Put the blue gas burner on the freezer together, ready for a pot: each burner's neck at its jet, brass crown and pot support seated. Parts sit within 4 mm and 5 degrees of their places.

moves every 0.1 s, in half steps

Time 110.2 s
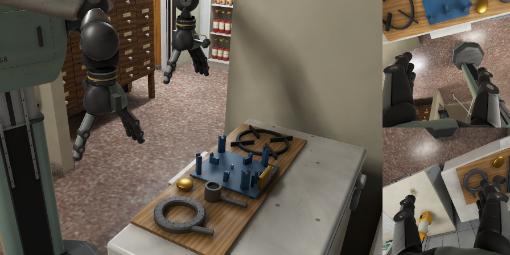C526 R454606441500600500574500567126t500425645i523574647m500574647r477574647e380516439 L496600547499600499426499433126t500576645i523426647m500426647r477426647e461501610

R496498501 L496498501
B503498500
B511491500
B523483500
B533475500
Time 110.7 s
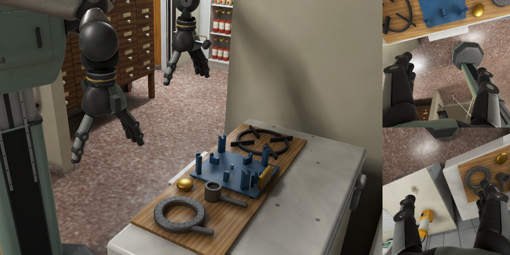C526 R455605434500600499574500567126t500425645i523574647m500574647r477574647e380516433 L496600540499600499426498433126t500576645i523426647m500426647r477426647e462501604

B541469500
B545465500
B547463499
B546464499
B543468500
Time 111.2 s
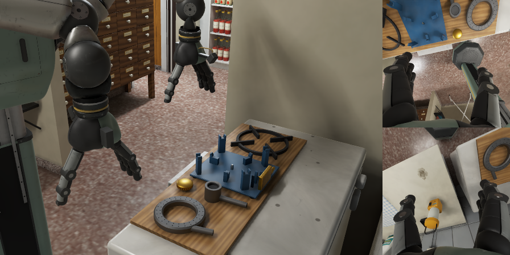C526 R457606400500600500575500567126t500425645i523574647m500574647r477574647e383516402 L499600506499600500426499433126t500576645i523426647m500426647r477426647e464501573

B537472500
B528479500
B518487500
B507495500
hold
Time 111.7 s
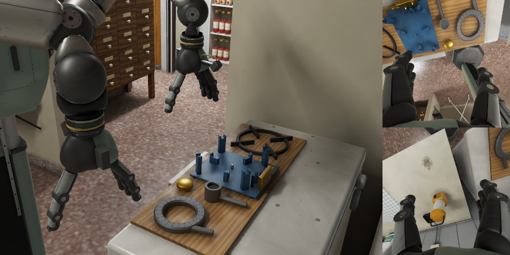C526 R459606386500600500575500567126t500425645i523574647m500574647r477574647e384516385 L500600492499600500426499433126t500576645i523426647m500426647r477426647e466501557

hold
hold
hold
hold
hold
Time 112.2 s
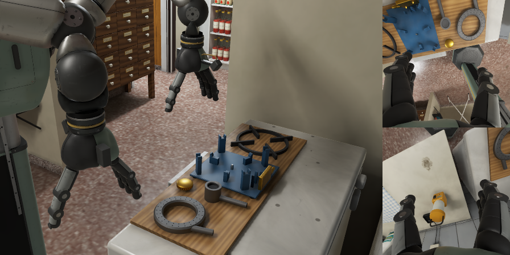C526 R459606387500600500575500567126t500425645i523574647m500574647r477574647e384516386 L500600493499600500426499433126t500576645i523426647m500426647r477426647e466501557

hold
hold
hold
L508518492t500498500i500502500m500502500r500502500
L520540479500498500500t500495500i500505500m500505500r500505500
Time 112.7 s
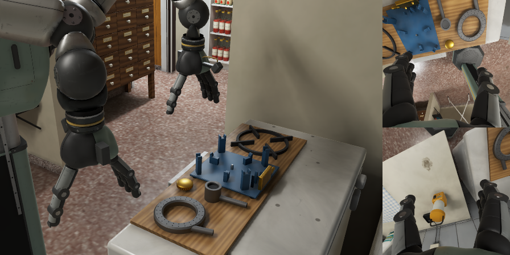C526 R458605388500600500574500567126t500425645i523574647m500574647r477574647e384516386 L501603492499600500426499433126t500574645i523427647m500427647r477427647e467502556

L530558470500494500500t500492500i500508500m500508500r500508500
L535570467500494498500t500490500i500510500m500510500r500510500
L535578467500494498500t500490500i500510500m500510500r500510500
L535580467500492498500t500491500i500511500m500511500r500511500
L533584467500490498500t500493500i500509500m500509500r500509500
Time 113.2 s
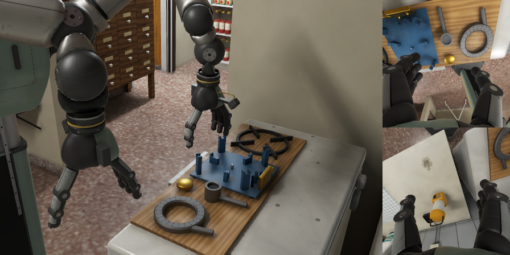C526 R459606388500600500574500567126t500425645i523574647m500574647r477574647e384516385 L512624483499600500431499428101t500561646i523443647m500443647r477443647e482509542

L531584468500492498500t500494500i500504500m500504500r500504500
L526578473500494498500i500499500m500499500r500499500
L518570481498494499500t500498501i500503500m500503500r500503500
L510556489498496499500t500503500i500501500m500501500r500501500
L503540495t500500499i500502500m500502500r500502500
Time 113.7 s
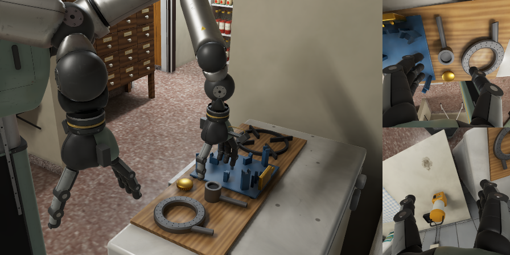C526 R459606387500600500574500567126t500425645i523574647m500574647r477574647e384516385 L518644478499600500435500424094t500558646i523446647m500446647r477446647e492519529

L500520498500498498500t500499499
Lt500488500i500505500m500505500r500505500
Lt500499500i500501500m500501500r500501500
Lt500497500i500501500m500501500r500501500
Lt500502500i500498500m500498500r500498500
hold
L496496501
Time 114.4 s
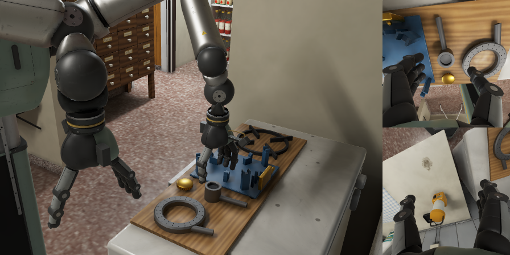C526 R459606388500600500574500567126t500425645i523574647m500574647r477574647e384516385 L518646478500600500436500423089t500554646i523448647m500448647r477448647e493521528

L494494499
hold
hold
L498498500
hold
L499504502t500496500i500503500m500503500r500503500
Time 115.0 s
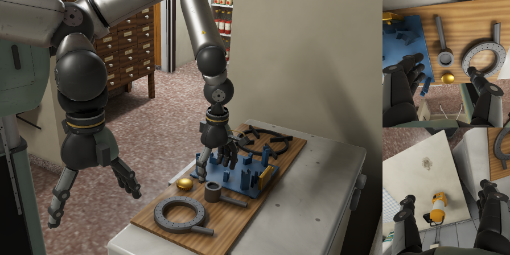C526 R459606387500600500574500567126t500425645i523574647m500574647r477574647e384516385 L518645478500600500436500423089t500554646i523447647m500447647r477447647e493521528

L497518503t500493500i500506500m500506500r500506500
L497528503t500490500i500509500m500509500r500509500
L497530503t500491499i500511500m500511500r500511500
L497528503t500493499i500512500m500512500r500512500
L498528500t500495500i500512500m500512500r500512500
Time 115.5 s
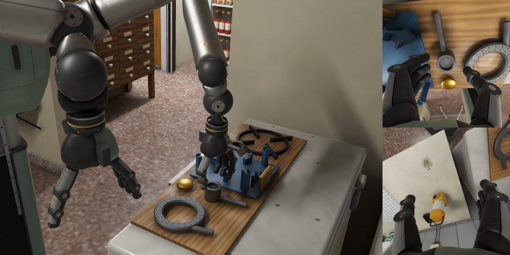C526 R459606387500600500574500567126t500425645i523574647m500574647r477574647e384516385 L518653479500600500436500423065t500544645i523461647m500461647r477461647e495525526

L498528500t500495500i500511500m500511500r500511500
L496528501t500493500i500511500m500511500r500511500
L496526501t500490500i500511500m500511500r500511500
L498524500t500489500i500506500m500506500r500506500
L498516499t500488500i500504500m500499500r500504500
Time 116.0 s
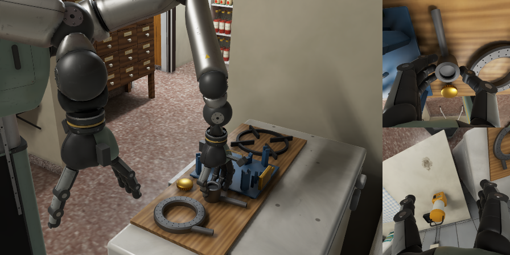C526 R459606388500600500574500567126t500425645i523574647m500574647r477574647e384516385 L518661479500600500436500423044t500534645i523475647m500472647r477475647e497529523

Lt500497499i500502499m500504499r500502499
Lt500489497i500507498m500511497r500507498
Lt500481493i500511496m500517495r500511496
Lt500479493i500510497m500518495r500510497
Lt500477492i500509497m500521494r500511497
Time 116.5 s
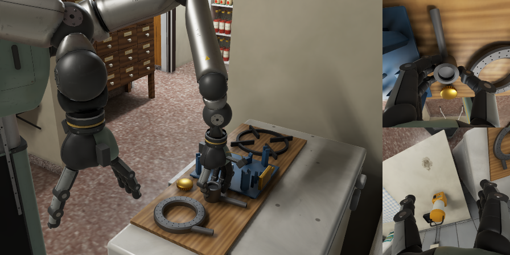C526 R459606387500600500575500567126t500425645i523574647m500574647r477574647e384516385 L518662478500600500436500423041t500530644i523484644m500472647r477480645e498530522

Li500507499
Li500506499
Lm500521494
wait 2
L498476500
L498450500
L498424499
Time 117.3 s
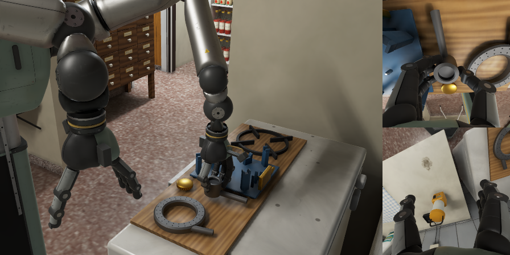C526 R459606388500600500574500567126t500425645i523574647m500574647r477574647e384516385 L518655479500600500436500423041t500530644i523484645m500472647r477480646e496527524

L499406502500502498500
L504402517500504498500
L513412538500504500500e472466548
L528442563502504500500e478486555
L539474583502506500500t500479493i500505498e486502551
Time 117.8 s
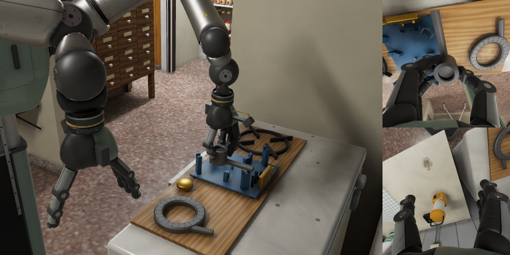C526 R458606387500600500574500567126t500425645i523574647m500574647r477574647e384516385 L523636489500600500433500426041t500530644i523484645m500472647r477480646e489517538

L545490592500506500500e487506546
L544496590500506500500
L540508587502506500500
L535522578501506498500
L523546552
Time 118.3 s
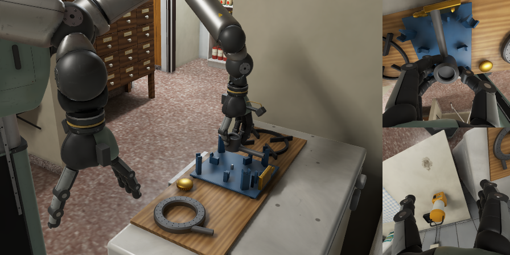C526 R459606388500600500574500567126t500425645i523574647m500574647r477574647e384516385 L535640512500600500429500430041t500530644i523484645m500471647r477480646e486520549

L510562524500502498500
L500558508
L498540500
L498516499
L494500499
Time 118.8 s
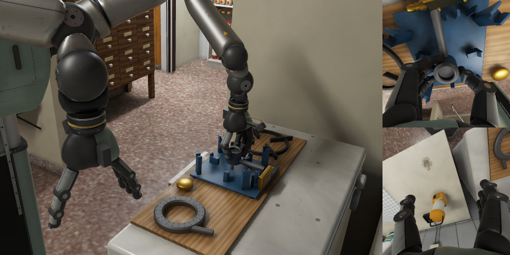C526 R459606387500600500574500567126t500425645i523574647m500574647r477574647e384516385 L536652514500600500428500430041t500530644i523484645m500472647r477480646e490527549

L494494499
hold
hold
L496498499499502496500
L493502496497502495500
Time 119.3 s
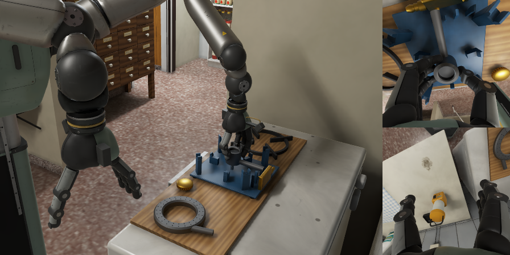C526 R459606387500600500574500567126t500425645i523574647m500574647r477574647e384516385 L535653513502600500428501431041t500530644i523484645m500472647r477480646e490528549

L491504498
L494504499500500498500
L496504501
L498504499
L498504500
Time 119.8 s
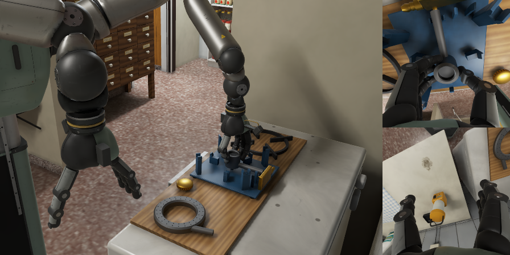C526 R459606387500600500574500567126t500425645i523574647m500574647r477574647e384516385 L535655513503600499428501431041t500530644i523484645m500472647r477480646e490529550

L496504501
L496504501
L496504499
L496504499
L498504500
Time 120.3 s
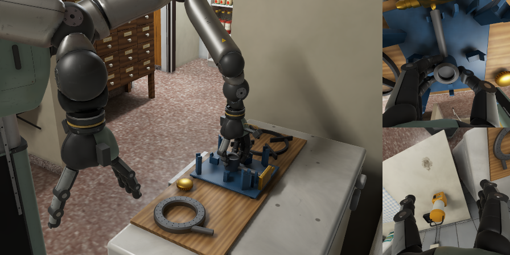C526 R459606388500600500574500567126t500425645i523574647m500574647r477574647e384516385 L534658513503600499428501431041t500530644i523484645m500472647r477480646e491531549

L498506500
L498504500
L496500501
L496494501
hold
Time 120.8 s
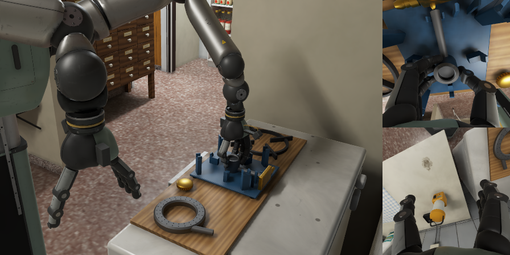C526 R459606387500600500574500567126t500425645i523574647m500574647r477574647e384516385 L535659513503600499428501431041t500530644i523484645m500472647r477481645e492532549

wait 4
L496498501t500488497i500503499m500512498r500505499
L496500501t500499500i500501500m500501500r500501500
Lt500501500i500499500m500499500r500499500
hold
Lt500501500i500499500m500499500r500499500
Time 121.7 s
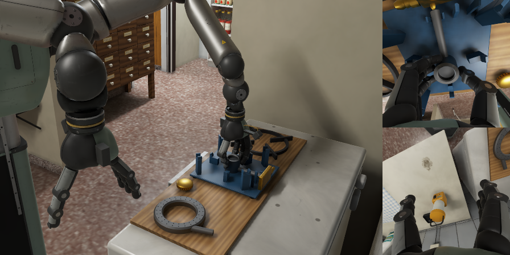C526 R458606387500600500574500567126t500425645i523574647m500574647r477574647e384516385 L535659513503600499428501431045t500532645i523483645m500470647r477479646e492532549

Li500498500r500499500
L496496501t500504500i500495500m500496500r500495500
L496490501t500509500i500485501m500493499r500486500
L496466501t500512500i500477501m500490499r500482500
L496440499500498500500t500512500i500479501m500489499r500483500
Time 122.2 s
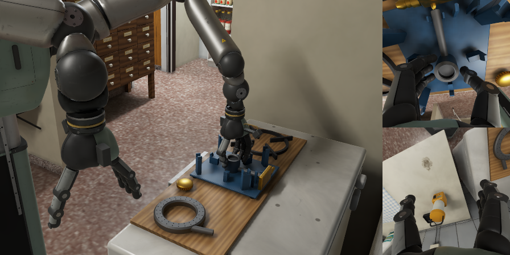C526 R459606388500600500574500567126t500425645i523574647m500574647r477574647e384516385 L535657513503600499428501431058t500540645i523470646m500463647r477467646e491530550

L489420490500490500500t500512500i500484500m500489500r500486500
L479414480500482500500t500512500i500488500m500489500r500488500
L462434452502474500500t500512500i500489500m500489500r500488500
L445466427502466501500t500513500i500488500m500489500r500488500
L438490414502460501500t500512500i500488500m500488500r500488500
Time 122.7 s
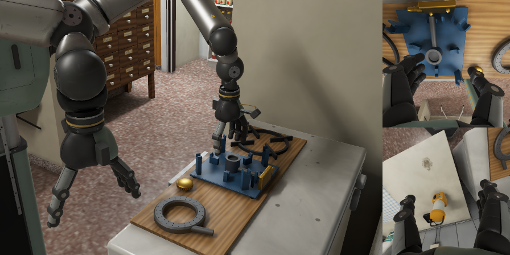C526 R458605388500600500574500567126t500425645i523574647m500574647r477574647e384516385 L527639503503600500443502418092t500556645i523448647m500447647r477447646e486520549

L437500410500456502500t500512500i500488500m500488500r500489500
L433502409500454502500t500513500i500489500m500489500r500489500
L433502411500452502500t500512500i500489500m500491500r500492501
L433502411500452500500t500509500m500490500r500493501
L433502411500452500500t500504500i500493500r500494500
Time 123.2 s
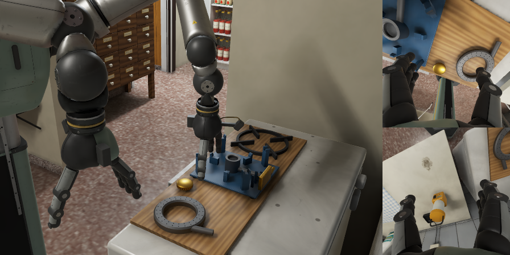C526 R459606388500600500574500567126t500425645i523574647m500574647r477574647e384516385 L510640478502600503483503402126t500574645i523430647m500429647r477431647e492520532

L433504411500454502500t500502500r500495500
L436512413500458502500
L447530426500466500500
L458546444498472500500
L474550469498480500500
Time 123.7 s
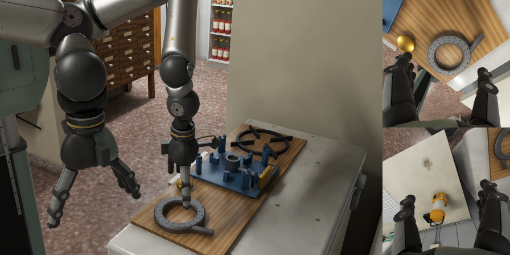C526 R458606387500600500575500567126t500425645i523574647m500574647r477574647e384516386 L495646457500600504519504402126t500576645i523426647m500426647r477426647e494523509

L488542486498488500500
L495524497498494500500
L496506501
hold
hold
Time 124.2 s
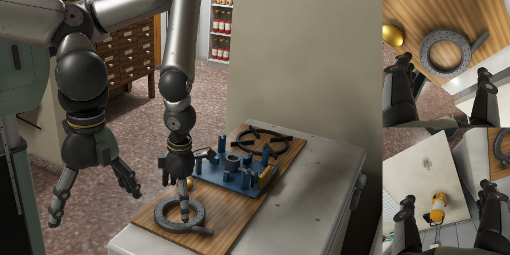C526 R459606388500600500574500567126t500425645i523574647m500574647r477574647e384516386 L494653456499600504525504403126t500576645i523426647m500426647r477426647e496526506

Lr500499500
Lt500504498i500495498m500496498r500495498
Lt500513491i500486492m500486492r500486492
Lt500522484i500478487m500479487r500479487
Lt500523482i500479486m500479486r500477484
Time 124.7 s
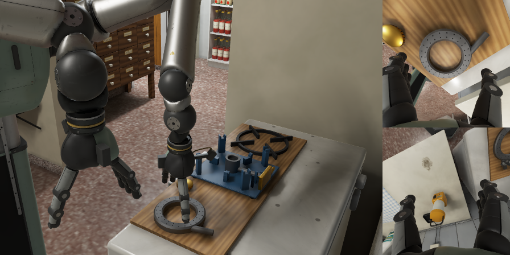C526 R459606387500600500574500567126t500425645i523574647m500574647r477574647e384516386 L494653456499600504525504403126t500586639i523414640m500414641r477414641e496526506

Lt500517486i500484488m500484488
Lr500491493
Lm500495496
hold
L498502500t500498502i500502502m500502502r500502501
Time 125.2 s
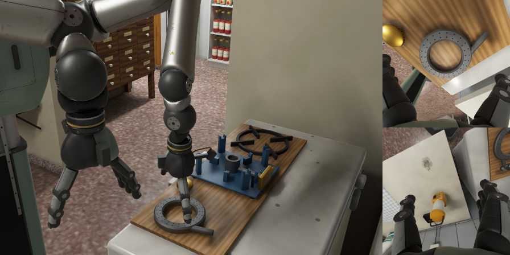C526 R459606387500600500574500567126t500425645i523574647m500574647r477574647e384516386 L494652456499600504524504403126t500602626i523399629m500398629r477398629e496526506

L500520502t500494506i500506504m500508505r500506504
L503540503502498500500t500490509i500510506m500511507r500510506
L500550502t500488509i500512507m500512507r500511507
L498548500500500500500t500488509i500511507m500511507r500511507
L498536500t500488508i500511507m500510506r500511507
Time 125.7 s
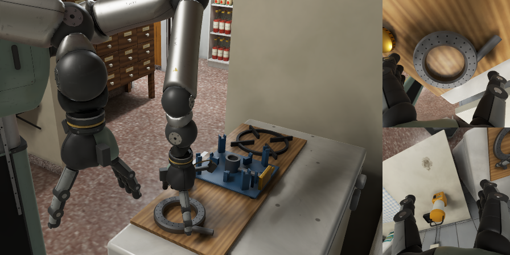C526 R459606387500600500574500567126t500425645i523574647m500574647r477574647e384516386 L495663456499600505525505403126t500591635i523411637m500411637r477410637e498533501

L498524500t500489508i500511507m500510507r500511507
L498510500t500488507i500511507m500511507r500511507
Lt500488506i500510506m500511506r500511506
Lt500487504i500511503m500500499r500511504
Li500511502m500499499r500504501
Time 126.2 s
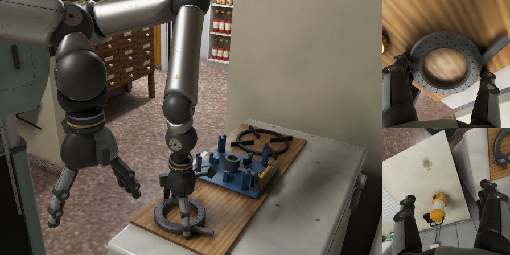C526 R458605388500600500574500567126t500425645i523574647m500574647r477574647e384516386 L495666456499600504525504403126t500577643i523426646m500422644r477425645e498535500

Lt500493502i500498500r500497499
Lt500497502i500505503m500505503r500507503
Lt500488505i500512505m500511505r500514505
Lt500479507i500519506m500515506r500520506
L496502501t500477507i500516504m500512504r500516505
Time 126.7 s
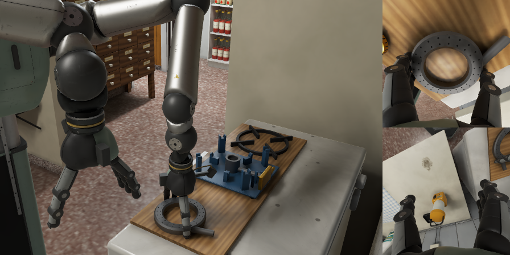C526 R458606388500600500574500567126t500425645i523574647m500574647r477574647e384516386 L495666456499600504525504403126t500576644i523429647m500425646r477428647e498535500

Lt500472508i500518502m500514505r500519503
hold
Lt500471508r500517503
Lt500471508m500512504
hold
hold
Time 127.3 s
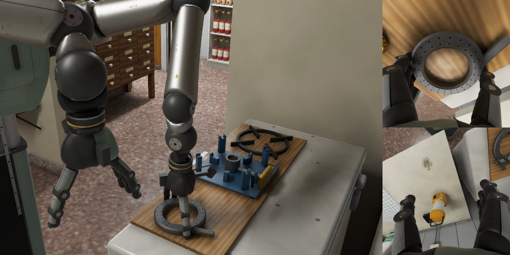C526 R458606388500600500574500567126t500425645i523574647m500574647r477574647e384516386 L495666456499600503525503403126t500577644i523430646m500425646r477430646e498535501

L498482500
L498462500502500500500
L498440499e493468520
L496420501
L497408503500502500500m500510504
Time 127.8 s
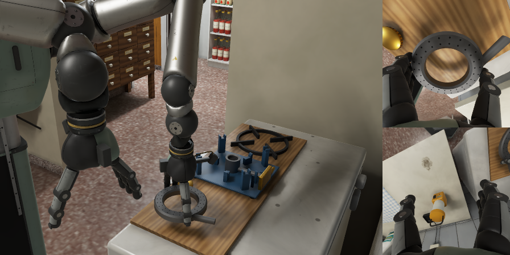C526 R459606387500600500574500567126t500425645i523574647m500574647r477574647e384516386 L495653456499600504525504403126t500577644i523430646m500426646r477430646e497529505

L502408510500506500500
L518426531500506500500
L533446550500506500500
L542470564500508500500
L546486569500510498500
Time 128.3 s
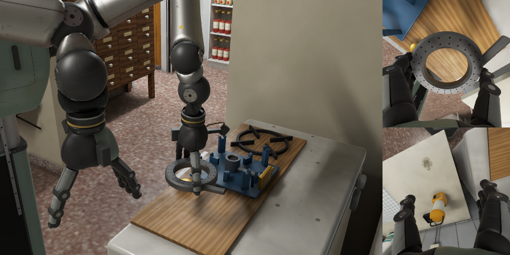C526 R459606388500600500574500567126t500425645i523574647m500574647r477574647e384516386 L503640468499600503518503402126t500577644i523430646m500425646r477429646e493520521

L546492573501508498500e500514560
L546492571502508500500e500516558
L546492571500510500500t500470508i500517504m500509503e495512555
L544492570500510498500
L544492572500508498500
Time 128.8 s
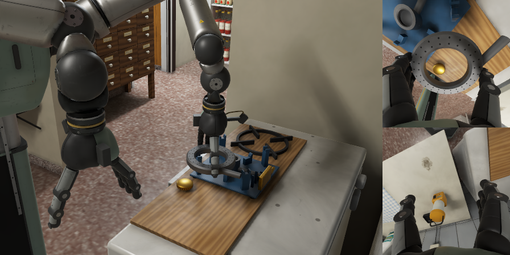C526 R459606387500600500575500567126t500425645i523574647m500574647r477574647e384516385 L517640487499600503509503400126t500577644i523430646m500425646r477429646e492523539

L546492571501508498500
L546490573501508498500
L546490571500508500500
L544494572500506500500
L541502568501506498500
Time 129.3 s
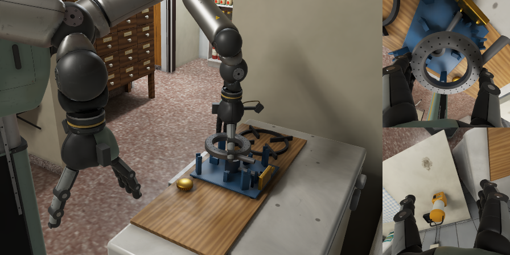C526 R459606388500600500574500567126t500425645i523574647m500574647r477574647e384516385 L530640507499600503501503400126t500577644i523430646m500424646r477429646e488526551

L534518554i500519504m500509503r500518504
L523534536500504498500
L509536520
L499528506
L498512500
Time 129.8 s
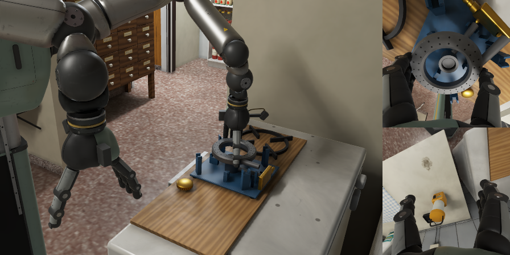C526 R459606388500600500574500567126t500425645i523574647m500574647r477574647e384516385 L535650514500600503499503400126t500576644i523430646m500424646r477429646e490531553

hold
Lm500508503r500519504
hold
hold
hold
L496494499
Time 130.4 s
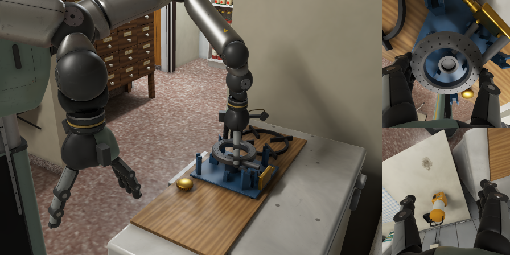C526 R459606388500600500574500567126t500425645i523574647m500574647r477574647e384516385 L535650514500600503499503400126t500576644i523430646m500424646r477429646e490531553

L493494498i500520504m500507502
L491496496498500500500
L493496496498500499500
L495498497498500499500
L496500499
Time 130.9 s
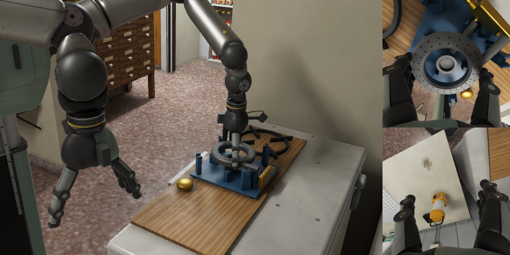C526 R459606388500600500574500567126t500425645i523574647m500574647r477574647e384516385 L534652513500600502499502400126t500576644i523430646m500424645r477429646e490532553

L496502501
L496502501
L496502499
L496504499
L496504501
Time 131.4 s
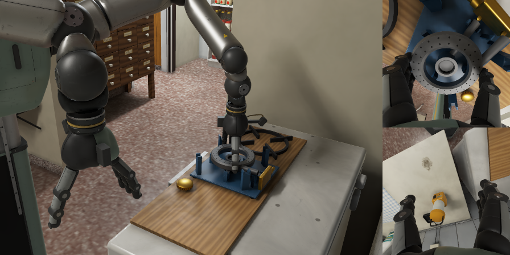C526 R459606388500600500574500567126t500425645i523574647m500574647r477574647e384516385 L534655513500600502499502400126t500576644i523430646m500424645r477429646e491534552

L496502501i500521504m500506502
L496502501
L496502501
L496502499
L498502499
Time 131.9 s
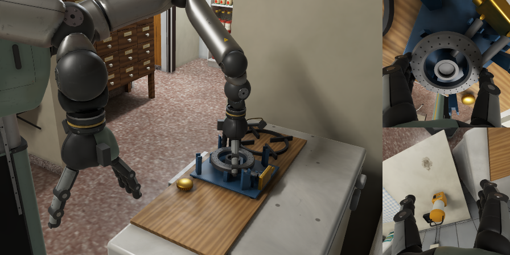C526 R459606388500600500574500567126t500425645i523574647m500574647r477574647e384516385 L534657513500600502499502400126t500576644i523430646m500424645r477429646e492535552

L496500499
L496492501
hold
Lm500505502r500520504
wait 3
Lt500473507i500520504m500504502r500519504
L496498499t500487505i500510503m500502501r500509503
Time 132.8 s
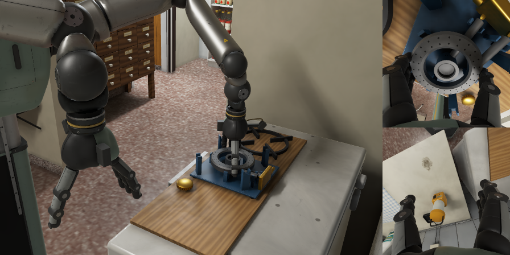C526 R459606388500600500574500567126t500425645i523574647m500574647r477574647e384516385 L534658513500600502499502400126t500576644i523430646m500424645r477429646e492535552

Lt500501500i500500501m500501500r500500501
L496498501i500499500m500499500r500499500
hold
Lt500499500m500499500
Lt500500499i500499500m500499499r500499500
L497496503t500504497i500495499m500496498r500495499
L496492501t500508494i500489495m500494496r500489495
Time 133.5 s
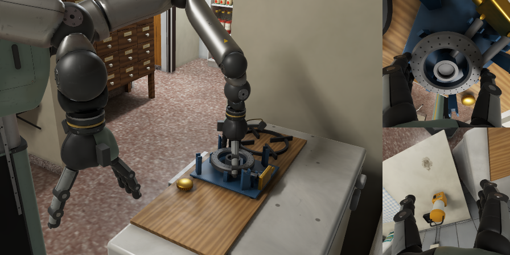C526 R459606387500600500574500567126t500425645i523574647m500574647r477574647e384516385 L534658513501600502499502400126t500580642i523425645m500421644r477424645e492536551

L496482501t500511493i500488494m500492495r500489494
L496472501t500507496
L496466501t500503498i500496497
L497468503m500499499r500499499
L496478501
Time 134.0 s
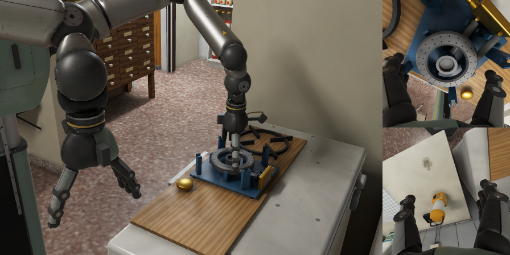C526 R458606388500600500574500567126t500425645i523574647m500574647r477574647e384516385 L534651513501600502499502400126t500588637i523414639m500414639r477414639e490532553

Lt500500501
hold
hold
L494470499t500496502i500501501m500502501r500502501
L484444494500498500500t500493504i500504503m500505503r500505503
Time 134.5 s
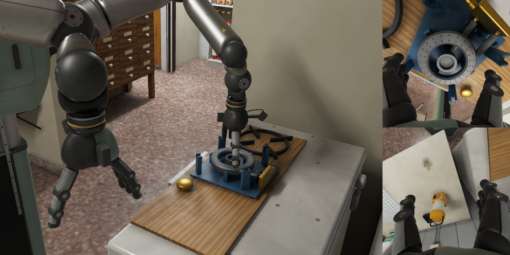C526 R459606388500600500574500567126t500425645i523574647m500574647r477574647e384516385 L534649513500600502499502400126t500588638i523414639m500414639r477414639e489531554

L457442477500488500500t500490506i500508505m500508505r500508505
L429456464500476500500t500489506i500510506m500511506r500511506
L415476453500464500500t500489504i500511505m500511505r500511505
L409496448498454500500t500490502i500511503m500510503r500510503
L411506447498452500500i500510501m500509501r500509501
